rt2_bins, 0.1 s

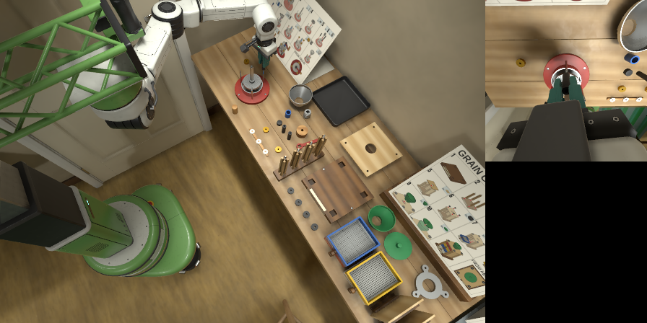R 865 182 154, 0 0 -100, 16 -99 0, 15. Base. Camera 398 -536 1203, 15 34 -93, 86 -50 -4

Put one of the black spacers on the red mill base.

0 128 128 126 128 128 128 254 128 128 128
